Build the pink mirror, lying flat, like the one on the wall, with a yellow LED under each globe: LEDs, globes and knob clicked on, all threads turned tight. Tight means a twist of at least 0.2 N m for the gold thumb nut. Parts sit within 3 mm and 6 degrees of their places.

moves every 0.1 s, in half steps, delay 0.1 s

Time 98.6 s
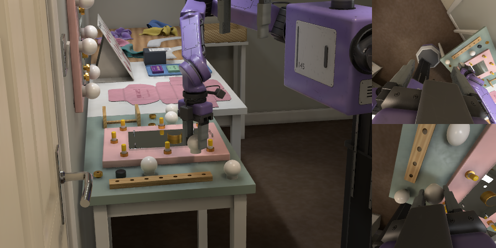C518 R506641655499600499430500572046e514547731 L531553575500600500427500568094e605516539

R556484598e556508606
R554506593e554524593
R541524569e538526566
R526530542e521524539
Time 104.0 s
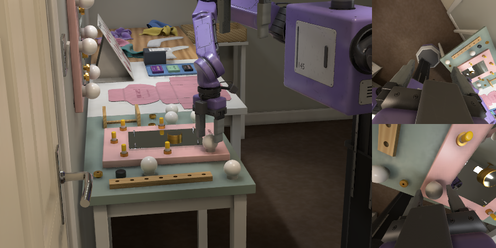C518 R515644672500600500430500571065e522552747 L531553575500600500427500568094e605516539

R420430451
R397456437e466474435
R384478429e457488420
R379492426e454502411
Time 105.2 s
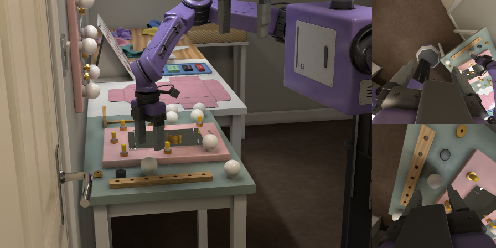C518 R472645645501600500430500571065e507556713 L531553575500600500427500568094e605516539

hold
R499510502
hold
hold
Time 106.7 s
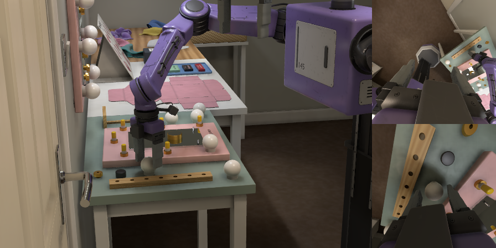C518 R471656646500600500430500571065e506561711 L531553575500600500427500568094e605516539

hold
hold
R500500500500500500460
R500500500500500500460
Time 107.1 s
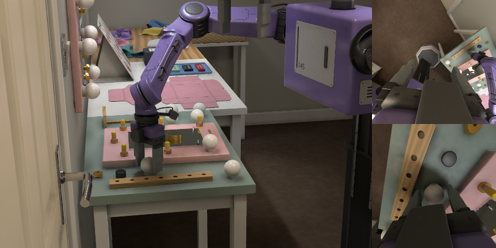C518 R471659646500600500430500571057e506563710 L531553575500600500427500568094e605516539

R500500500500500500460
R500500500500500500490
R500500500500500500490
R500500500500500500490
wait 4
R500484500
R502466501
R503438505
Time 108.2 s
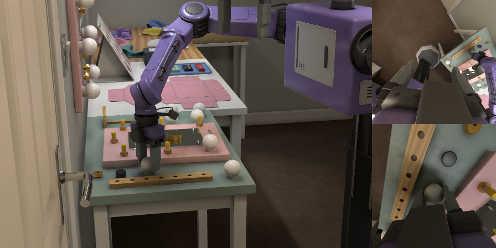C518 R471658646500600500430500571046e506563710 L531553575500600500427500568094e605517539

R508416510
R515400529e515448552
R528400549
R542422575
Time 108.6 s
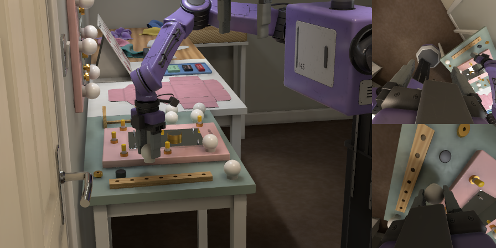C518 R473645648500600500430500571046e508554717 L531553575500600500427500568094e605516539

R551452595
R555484602
R553508595
R541524571e529514570
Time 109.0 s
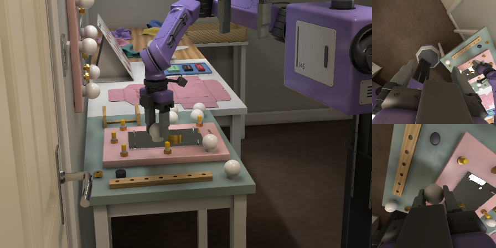C518 R479637660499600500430500571046e513550730 L531553575500600500427500568094e605516539

R525532544
R513526522
R506516508
hold
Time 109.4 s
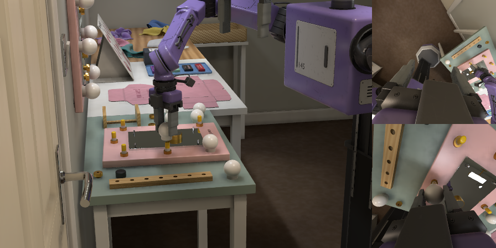C518 R484641669500600500430500571046e516552739 L531553575500600500427500568094e605516539

hold
hold
hold
hold
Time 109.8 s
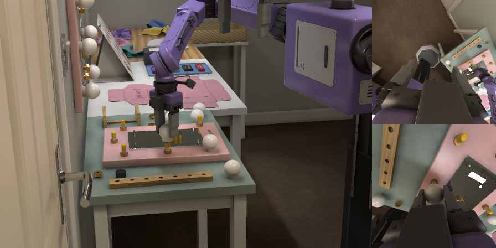C518 R484642669500600500430500571046e516552739 L531553575500600500427500568094e605516539

R500512500
R499526502
R499534502
R500536500
R498530499
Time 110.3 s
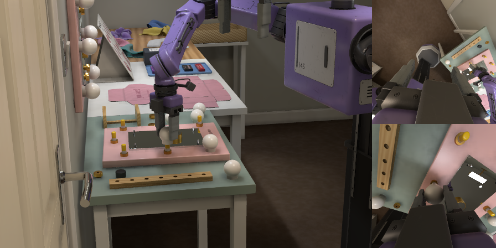C518 R484645670500600500430500571046e516553738 L531553575500600500427500568094e605516539

R500524500
R500518500
R500514500
R500512500
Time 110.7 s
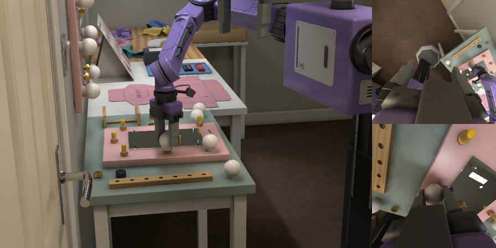C518 R484649670500600500430500571046e515555737 L531553575500600500427500568094e605516539

R500510500
hold
R500504500
hold
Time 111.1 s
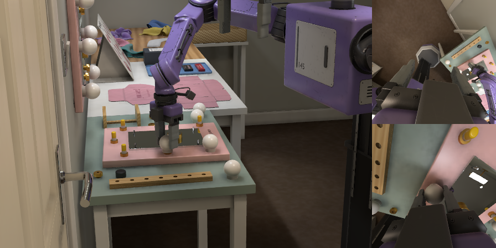C518 R484651669500600500430500571046e514555736 L531553575500600500427500568094e605516539

hold
hold
R500508500
R500516500
R502520501
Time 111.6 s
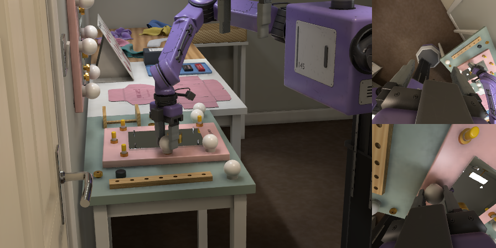C518 R484652670500600500430500571046e514556736 L531553575500600500427500568094e605516539

R502522501
R502528501e496518499
R500530500
R499530502
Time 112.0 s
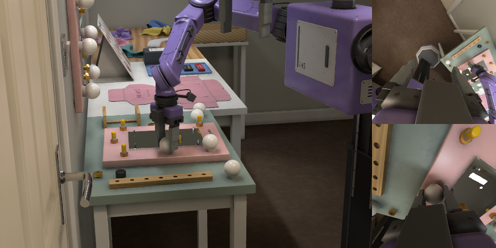C518 R484652669499600500430499571046e514556736 L532553575500600500427500568094e605516539

R500530500 L494502498
hold
hold
hold
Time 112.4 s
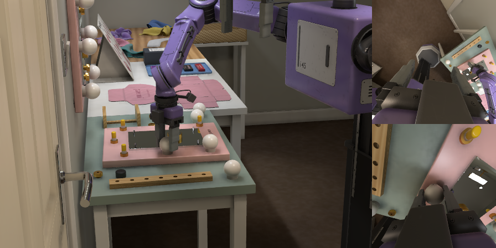C518 R484653669499600500430499571046e514557736 L532553575500600500427500568094e605516539

hold
R500512500
R500500500
R500498500
R502496501
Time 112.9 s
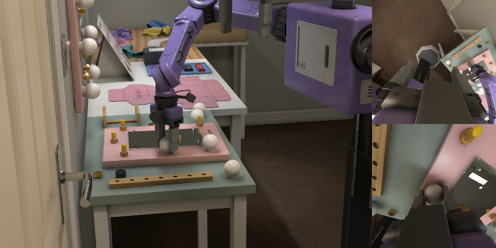C518 R484653669500600501430499571046e514557736 L531553575500600500427500568094e605516539

hold
hold
hold
R500500500500500500500
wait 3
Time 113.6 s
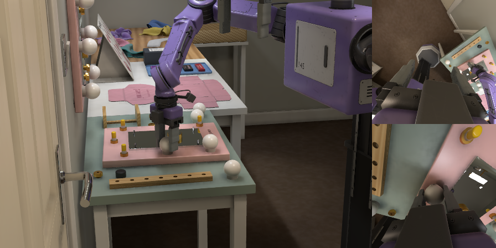C518 R484653669500600501430499571046e514556736 L531553575500600500427500568094e605516539

R502500501500500500515
hold
hold
R500500500
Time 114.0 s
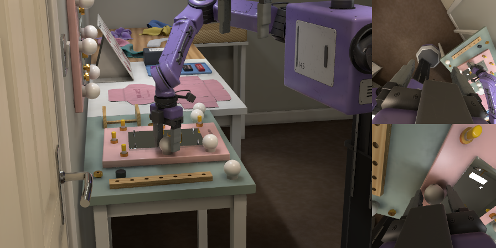C518 R484653669500600501430499571061e514556736 L531553575500600500427500568094e605516539

R500498500 L500500500
R500484500
R500462500498502499500
R505430497
R511402490498500499504e520462520
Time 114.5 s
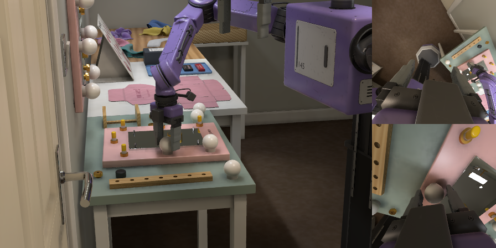C518 R484650669500600500430499571061e515554737 L531553575500600500427500568094e605516539

R541404470e515458506
R573428445e504460485
R603458424e492462461
R617480411e483466440
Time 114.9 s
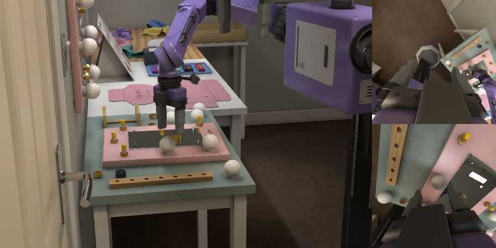C518 R491636664500600500430500571065e516548737 L531553575500600500427500568094e605516539

R624492409e479468426
R626500408e478470411 L500500500
R626504410e479472401
R624512409e480478389
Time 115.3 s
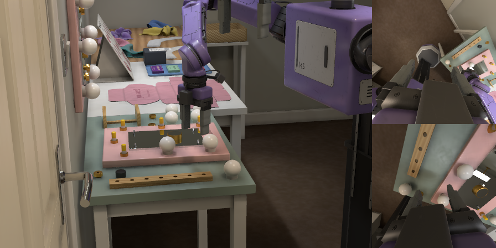C518 R507634652499600500430499571065e514544728 L531553575500600500427500568094e605516539

R611534418e481496387
R595562432e480518389
R564574453e482532412
R536572473e485536440
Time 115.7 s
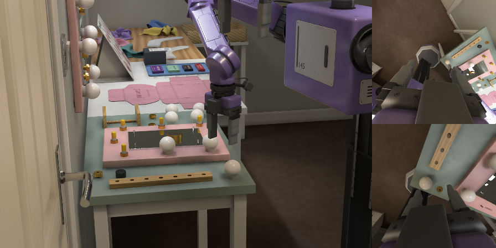C518 R525638639499600501430499571065e511542710 L531553575500600500427500568094e605516539

R516552488e490530468
hold
hold
hold
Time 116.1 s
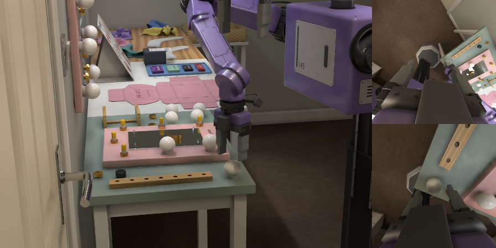C518 R530648636500600500430500571065e509547702 L531553575500600500427500568094e605516539

hold
hold
hold
R499512502
R501524502
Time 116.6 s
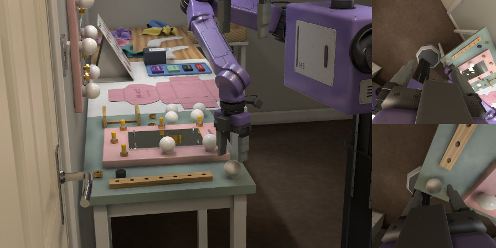C518 R530648636500600500430500571065e509547702 L531553575500600500427500568094e605516539

R502540501
R502550501
R500550500
R500542500e495528488
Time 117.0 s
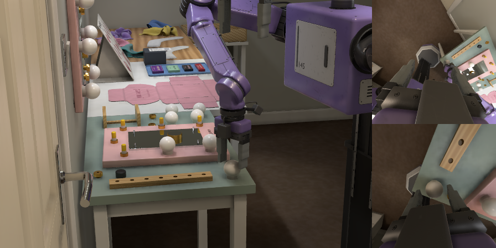C518 R530654636500600500430500571065e508549700 L531553575500600500427500568094e605516539

R500526500e495524497
Re498512499
hold
R500502500500500500460
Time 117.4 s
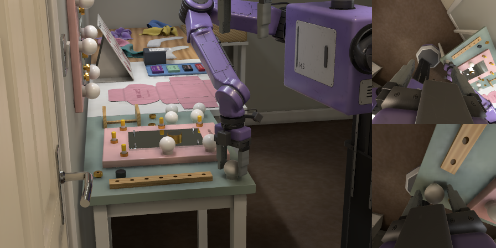C518 R530659636500600500430500571065e508553699 L531553575500600500427500568094e605516539

R500500500500500500460
R500500500500500500460
R500500500500500500490
R500500500500500500490
R500500500500500500490
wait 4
R500482500
R498458501
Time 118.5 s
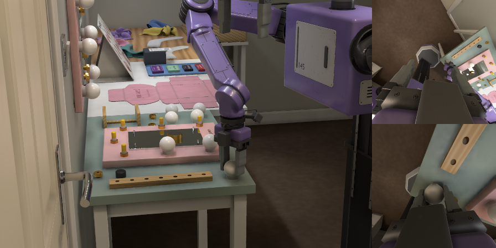C518 R530659636500600500430500571046e508553699 L531553575500600500427500568094e605517539

R491424504e510454532
R479400509e514446549
R451394520500502500500e516450571
R423404533e519458584
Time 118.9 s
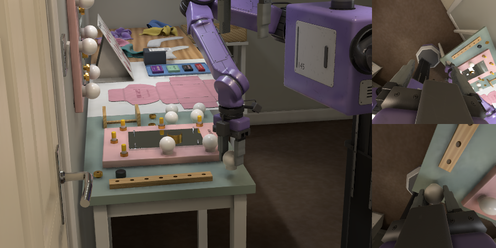C518 R528647636500600500430500571046e509545706 L531553575500600500427500568094e605516539

R393434544500504500500e515486583
R374464551500506500500e511504582
R363486554502506501500e507520568
R358496557502506501500e504526555
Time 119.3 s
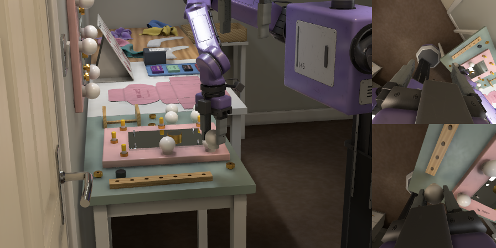C518 R515637642500600499431501572046e511543716 L531553575500600500427500568094e605516539

R358500557502506501500e503526544
R358500557e501526535
R360500558499506502500e500526525
R358500557499506502500e498526516
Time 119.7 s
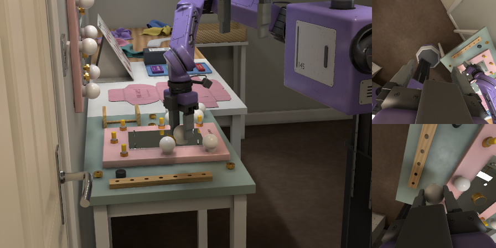C518 R490637651501600500434500575046e512548725 L531553575500600500427500568094e605516539

R358500557e495528505
R359500555501506502500e491528494
R365506555501506502500e486532482
R375514549e486534475
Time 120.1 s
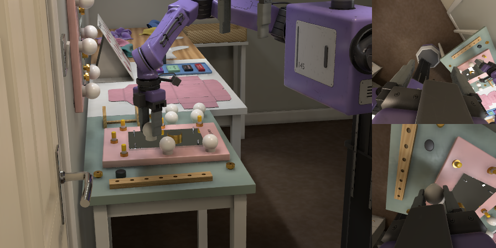C518 R467637660500600500436500577046e510553725 L531553575500600500427500568094e605516539

R405526537
R438532523499502502500
R470528513
hold
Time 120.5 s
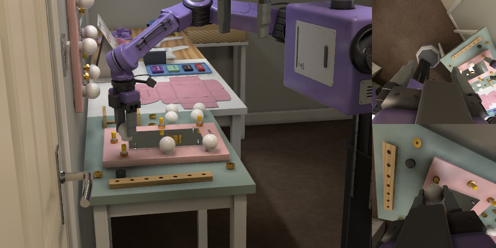C518 R453640666500600500437500578046e509558722 L531553575500600500427500568094e605516539

hold
hold
hold
hold
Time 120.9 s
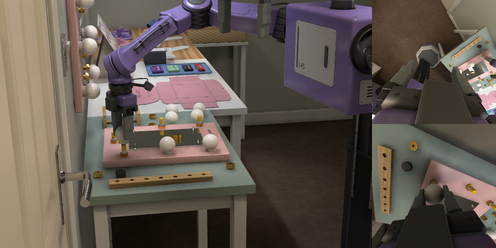C518 R452642666500600500437500578046e508558722 L531553575500600500427500568094e605516539

hold
R501512498
R501526498
R501536498
R500536500
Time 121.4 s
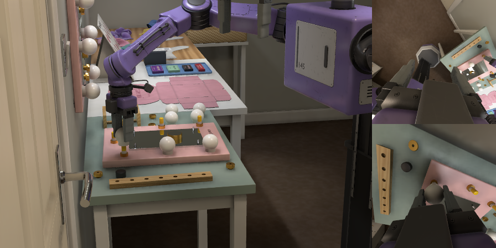C518 R452645666500600500437500578046e508559721 L531553575500600500427500568094e605516539

R500530500
R500522500
R501516498
R500514500
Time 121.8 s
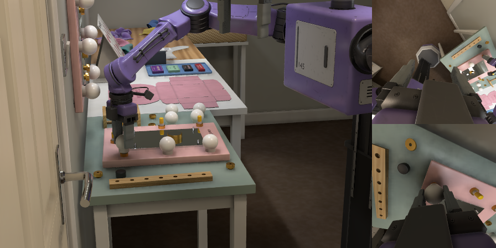C518 R452649666500600500438500578046e508561720 L531553575500600500427500568094e605516539

R500512500
R500512500
hold
hold
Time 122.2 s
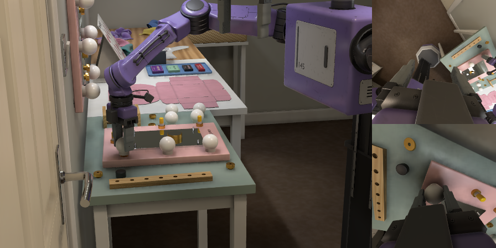C518 R452651666500600500437500578046e507562719 L531553575500600500427500568094e605516539

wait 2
R500508500
R500518500
R500524500
R500528500
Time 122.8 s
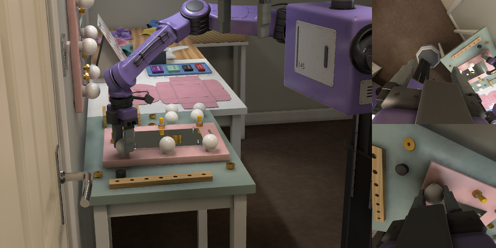C518 R452652666500600500437500578046e507563719 L531553575500600500427500568094e605516539

R500534500e497522495
R500538500e499524498
R502538501
R500538500
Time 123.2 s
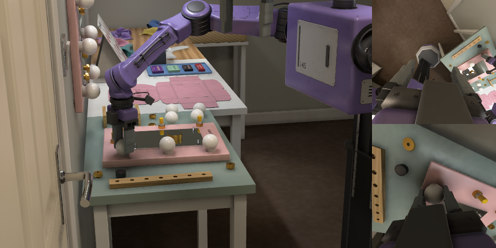C518 R452652666498600500438499578046e507564718 L532553575499600500427499568094e605516539

hold
hold
hold
R502514501
R502500501
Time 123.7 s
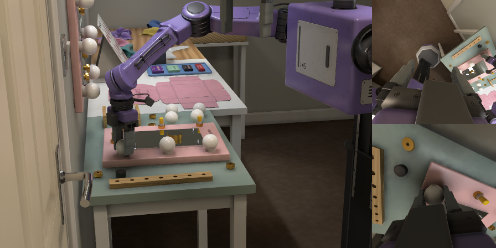C518 R452653666498600500438499578046e507564719 L532553575499600500427500568094e605516539

R502496501
hold
hold
hold
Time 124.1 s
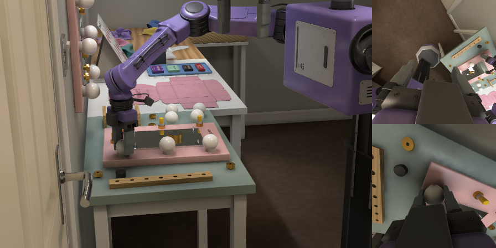C518 R452653666499600500437499578046e507564719 L531553575500600500427500568094e605516539

hold
hold
R502496501501500498515
hold
R502498501
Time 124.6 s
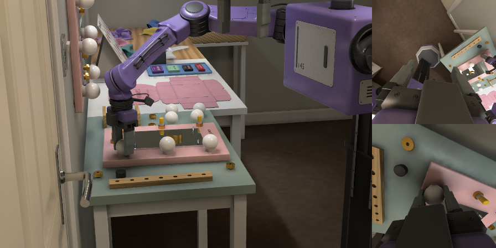C518 R452653666499600500438500578060e507563719 L531553575500600500427500568094e605516539

hold
R500492500
R500472500
R501440504
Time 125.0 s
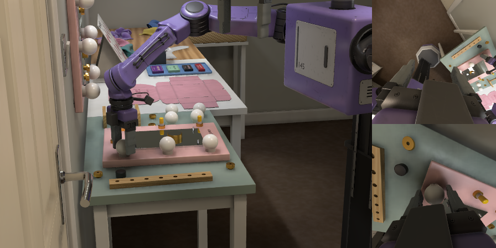C518 R452652666500600500437500578061e507563719 L531553575500600500427500568094e605516539

R504406509e513458530
R511386528500500500504
R521382553
R533402585
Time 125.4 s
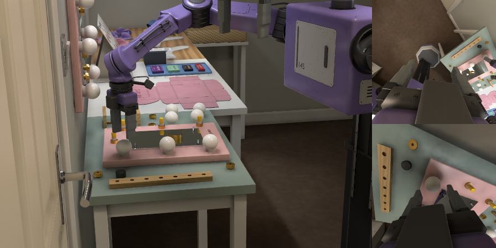C518 R453636669499600500438500578065e510555726 L531553575500600500427500568094e605516539

R544436613
R551466632e566496623
R555488643e577516629
R556496646
